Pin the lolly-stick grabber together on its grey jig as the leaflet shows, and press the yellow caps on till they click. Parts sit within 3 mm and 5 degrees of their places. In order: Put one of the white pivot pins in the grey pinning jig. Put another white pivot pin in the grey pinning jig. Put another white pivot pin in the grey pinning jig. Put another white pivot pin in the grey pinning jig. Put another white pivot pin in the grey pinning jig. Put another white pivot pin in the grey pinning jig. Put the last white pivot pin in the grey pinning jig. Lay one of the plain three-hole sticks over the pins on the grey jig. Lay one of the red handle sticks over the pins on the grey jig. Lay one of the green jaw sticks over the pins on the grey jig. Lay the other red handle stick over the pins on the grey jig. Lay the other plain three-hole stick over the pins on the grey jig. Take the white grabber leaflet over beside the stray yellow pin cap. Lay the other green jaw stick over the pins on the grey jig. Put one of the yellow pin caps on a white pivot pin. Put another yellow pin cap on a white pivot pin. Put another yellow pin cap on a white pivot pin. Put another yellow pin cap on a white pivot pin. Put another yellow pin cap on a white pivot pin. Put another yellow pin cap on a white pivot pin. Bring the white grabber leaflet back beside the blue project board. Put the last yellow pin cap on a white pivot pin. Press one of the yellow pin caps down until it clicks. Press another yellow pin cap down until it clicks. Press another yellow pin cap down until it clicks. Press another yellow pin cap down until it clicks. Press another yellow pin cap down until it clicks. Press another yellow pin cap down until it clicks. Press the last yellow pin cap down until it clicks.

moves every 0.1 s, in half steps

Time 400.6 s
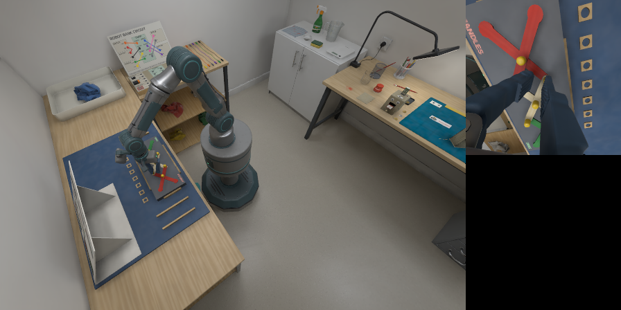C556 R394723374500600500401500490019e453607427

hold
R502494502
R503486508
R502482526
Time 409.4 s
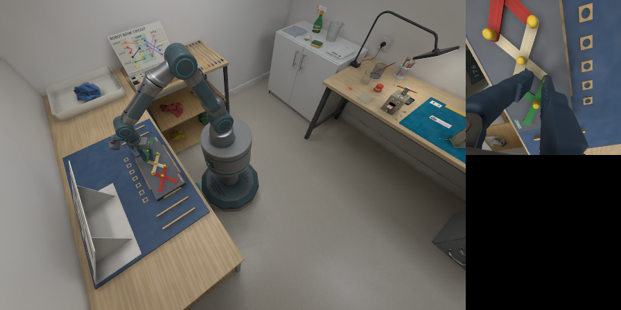C556 R379723394500600500401500490019e449607433

R502488502
R503470504500500500521
R507440507
R516416510
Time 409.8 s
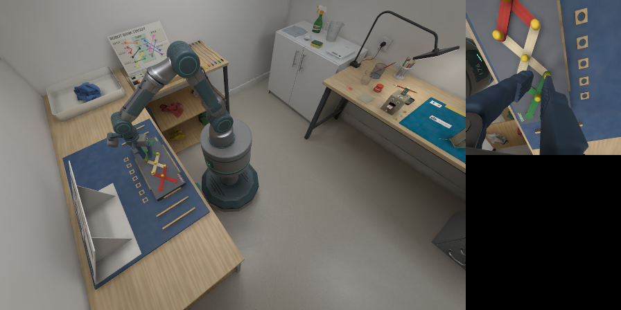C556 R380715394500600500401500490027e452606435

R520408513
R523416517
R521432517
R518446514
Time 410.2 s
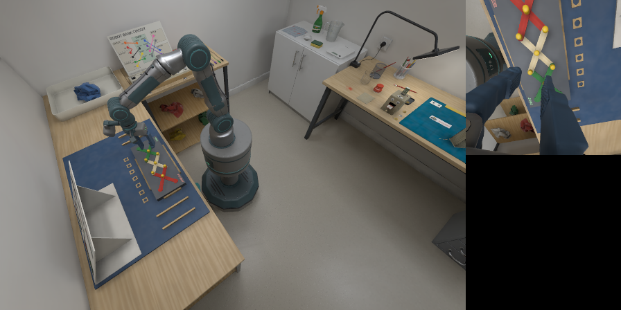C556 R384699397499600500401499490040e462603440

R513462508
R509476505
R505488503
hold
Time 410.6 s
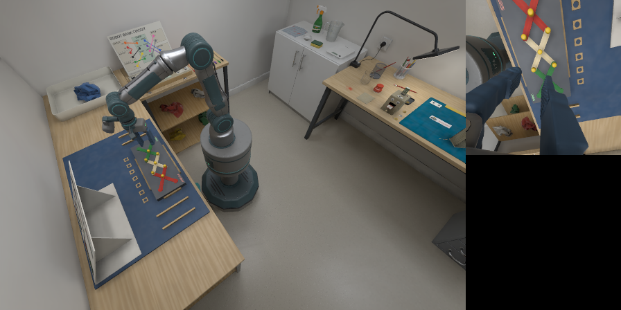C556 R385695398500600500401500490040e465602442

hold
hold
hold
hold
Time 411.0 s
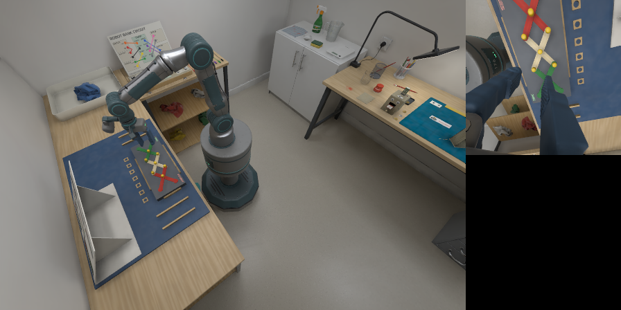C556 R385695398500600500401500490040e465602442

hold
hold
hold
hold
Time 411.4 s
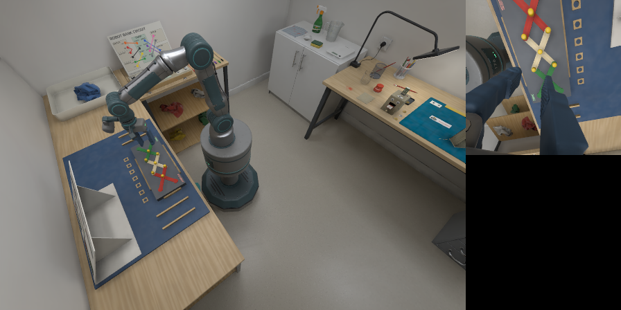C556 R385695398500600500401500490040e465602442

done
